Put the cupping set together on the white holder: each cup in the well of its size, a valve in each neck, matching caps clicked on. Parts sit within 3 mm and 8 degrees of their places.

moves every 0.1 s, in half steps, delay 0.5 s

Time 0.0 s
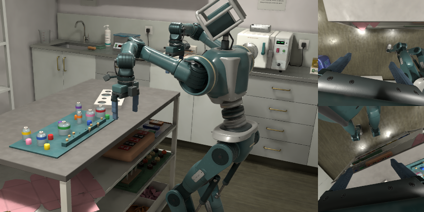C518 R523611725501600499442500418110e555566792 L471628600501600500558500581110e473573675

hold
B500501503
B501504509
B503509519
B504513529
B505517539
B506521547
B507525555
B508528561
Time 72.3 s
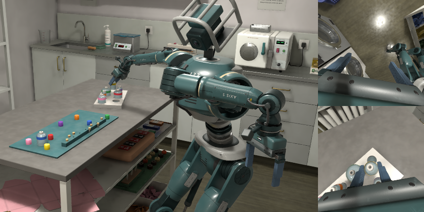C518 R430657817447578534555501584036e521597759 L578628486500600501461500592110e515573528

hold
hold
R477502517
R456504531
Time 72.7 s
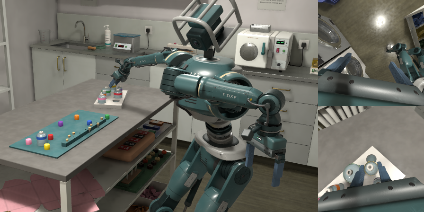C518 R430660817447578534555501584036e520598759 L578628486500600501461500592110e515573528

R455506527
R473504518
R488506510
R497510506
R500514502
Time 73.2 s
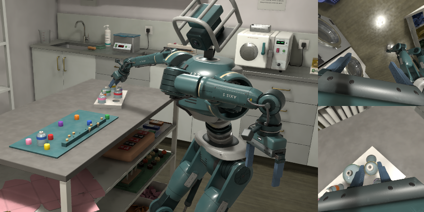C518 R428660818447578534555501584036e517599759 L578628486500600501461500592110e515573528

R500512500
R500510498
hold
R500502500
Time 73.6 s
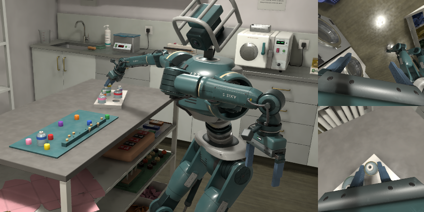C518 R421661822447578534555501584036e506601757 L578628486500600501461500592110e515573528

hold
hold
R500500500500500502516
hold
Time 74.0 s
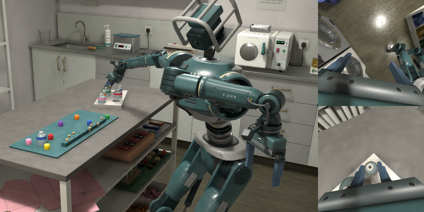C518 R421664822447578534555501583036e505601756 L578628486500600501461500592110e515573528

R500500500500500500500
hold
hold
hold
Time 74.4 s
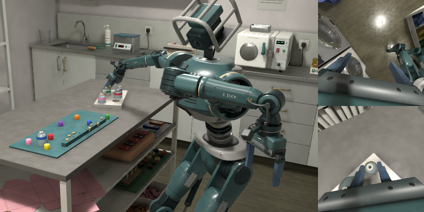C518 R421664822447578534555501583036e505601756 L578628486500600501461500592110e515573528

R500484500
R501466496
R499446484e529492509
R492434464500496500506e537490510
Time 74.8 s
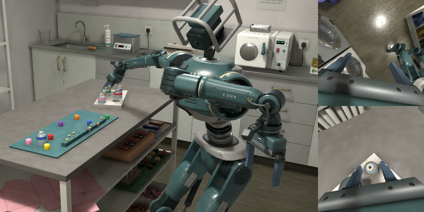C518 R421664822447577534555501584052e505601756 L578628486500600501461500592110e515573528

R484440437500494498500e539486510
R478458409500490498500
R473476392498488498500
R473488390498488498500
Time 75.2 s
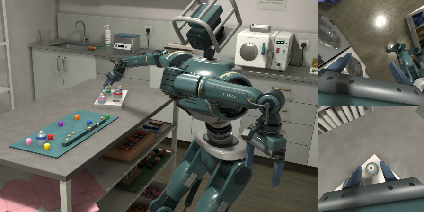C518 R421660822447578534555501584052e507601757 L578628486500600500461500592110e515573528

R472496388498488498500
R472498388498488498500e500498500
R472500388498488498500e492502499
R474502388498488498500e486500498
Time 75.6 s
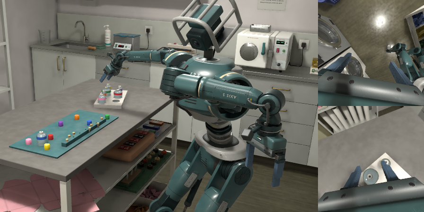C518 R418648806446578531550500587058e515598758 L578628486500600500461500592110e515573528

R474502386499488496500e476504498
R472500386501488496500
R472500388500488498500
R474502388498488498500
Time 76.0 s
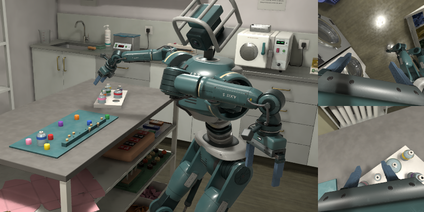C518 R412647782445579526542500591058e517596759 L578628486500600500461500592110e515573528

R474500386498488498500
R474500386498488498500
R474500388498488498500
R474500388498488498500
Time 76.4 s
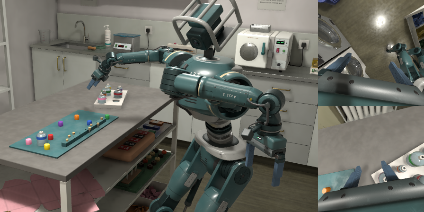C518 R407647758444580521534499594058e512596758 L578628486500600500461500592110e515572528

R474502386499488496500
R474500386500488498500
R474500388500490498500
R474500388498490498500
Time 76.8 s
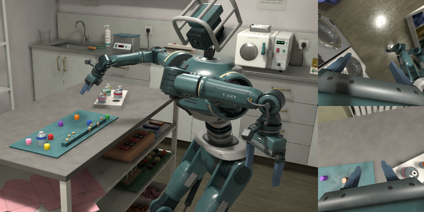C518 R401647734444581516526499597058e502597755 L578628486500600501461500592110e515572528

R474500386498488498500
R476500387498488498500
R474500386500488498500
R474500388500488498500e438500435
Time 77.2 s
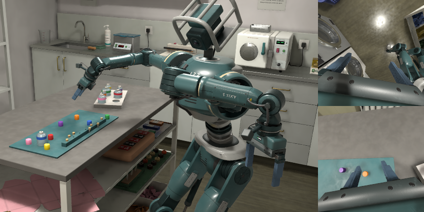C518 R396647709445583511518499598058e488598750 L578628486500600501461500592110e515572528

R476500389498488498500
R476498389498488498500
R476500387498488498500
R476502387500488498500
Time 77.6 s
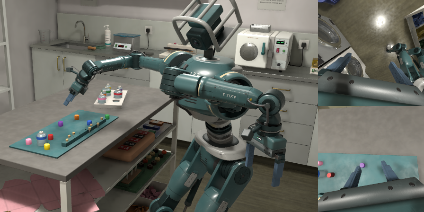C518 R391647685446584506509499600058e473601739 L578628486500600500461500592110e515572528

R476502389500488498500
R477504391498488498500
R480506401498490498500
R482510412500490498500
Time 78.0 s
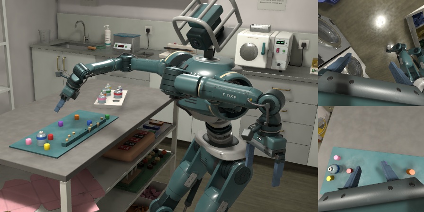C518 R385647661447585500500500600058e460601723 L578628486500600500461500592110e515573528

R483512428500492500500
R489516445498494500500
R491520466
R495520479500498500500
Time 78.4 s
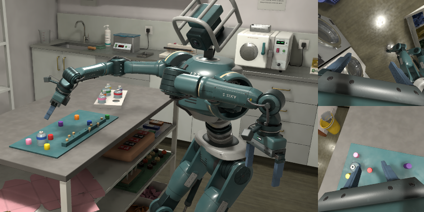C518 R380648638449586496492500600058e451602704 L578628486500600500461500592110e515573528

R498518489
R499512496
R500508502
R500504502
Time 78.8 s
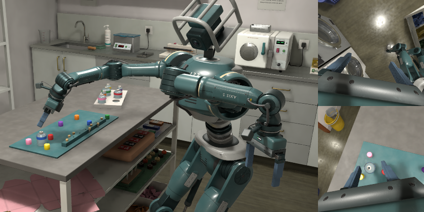C518 R377651623451587493487501599058e448604689 L578628486500600500461500592110e515573528

hold
hold
hold
R500522500
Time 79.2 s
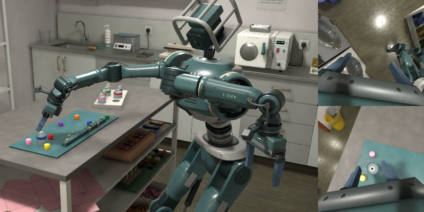C518 R376655621451587493486500599058e448605686 L578628486500600501461500592110e515573528

R500544500
R500552500e504516501
R500544500
R500528500
R500514500
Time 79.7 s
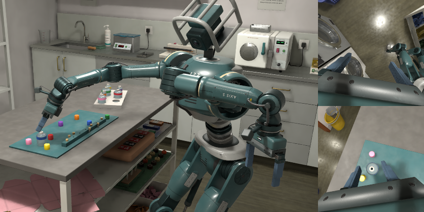C518 R376655621451587493486500599058e448606686 L578628486500600501461500592110e515573528

hold
hold
R500498498500500500471
hold
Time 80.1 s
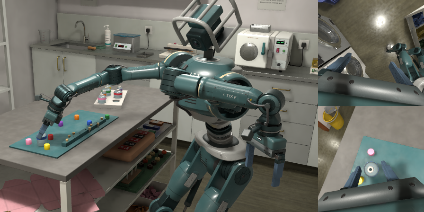C518 R376664621451587493486500599058e448609685 L578628486500600501461500592110e515573528

R500500500
hold
hold
hold
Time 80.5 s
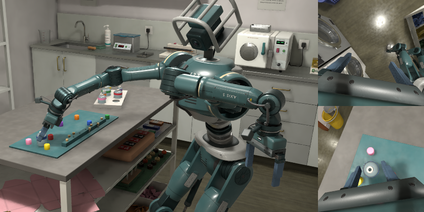C518 R376666622451587493486500599058e449610685 L578628486500600501461500592110e515573528

R500498500
R500486500
R500472500
R500454500
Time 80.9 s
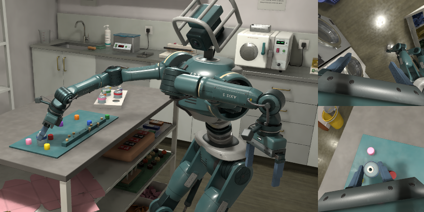C518 R376666621451587493486500599042e448610685 L578628486500600501461500592110e515573528

R500446500
R500460500
hold
hold
hold
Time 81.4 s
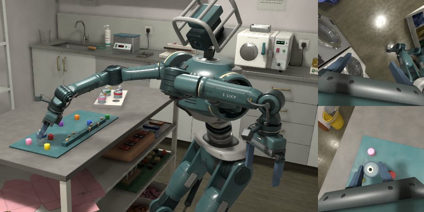C518 R376663621451587493486500599042e448609685 L578628486500600501461500592110e515573528

hold
R505486509500502500500
R509474522500504500500
R519470546500510500500
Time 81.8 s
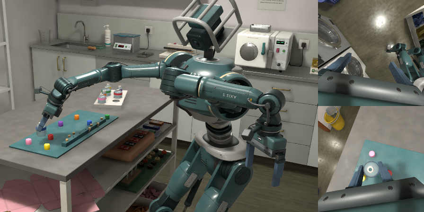C518 R377656621451587493486500599042e448605686 L578628486500600501461500592110e515573528

R531474570500518500500
R540480592500522500500
R544486600500524500500
R546494605498524500500
R546498605500526500500
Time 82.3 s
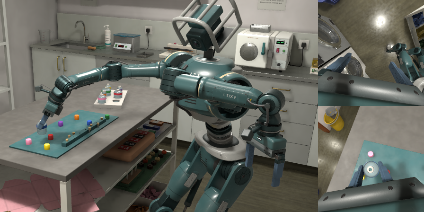C518 R377653623450587494488500599042e448604688 L578628486500600501461500592110e515573528

R547500607500526498500
R547502607500526498500
R547502607500526498500e550492577
R548502605500526500500e553490572
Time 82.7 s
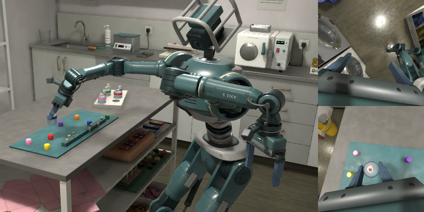C518 R385648641450586501502500600042e451602705 L578628486500600501461500592110e515573528

R548502605500524500500e558490568
R548502605500524498500
R548500605500526498500
R548500605500526500500
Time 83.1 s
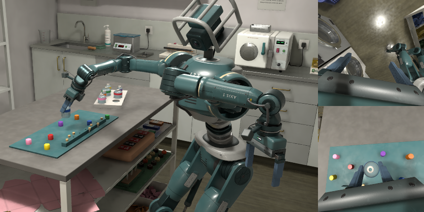C518 R395648664451586510521501598042e460602723 L578628486500600501461500592110e515573528

R548500605500524500500
R548500605500524500500
R548500605500526498500
R548500603500526498500
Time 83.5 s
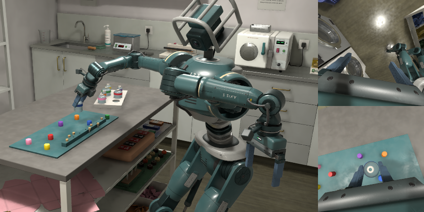C518 R405648687453587518538501592042e473600739 L578628486500600501461500592110e515573528

R548500603502526500500
R550500605502524500500
R550502605500524500500
R550502603500526500500e575496514
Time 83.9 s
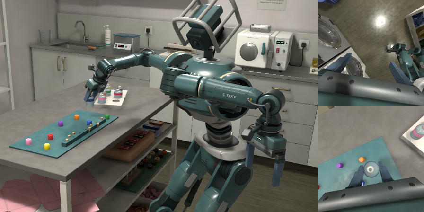C518 R416648709457587527555501584042e489599750 L578628486500600501461500592110e515573528

R548506601500526498500e571500512
R547508599500524500500
R542514590500520500500
R538520577500518500500
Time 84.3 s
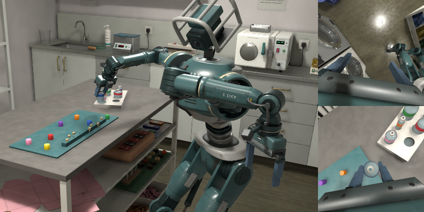C518 R426648731463586535570501572042e506596757 L578628486500600501461500592110e515573528

R529524559500514500500
R521528546502512500500
R513532531502508498500
R509532518
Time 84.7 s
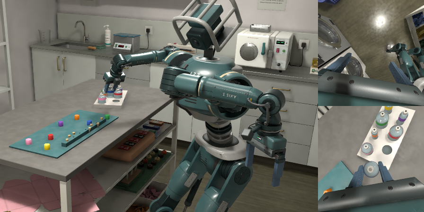C518 R436649753470587540582501558042e522595759 L578628486500600500461500592110e515572528

R503524507500502500500
R502514500e500508500
R500508498
R500504500
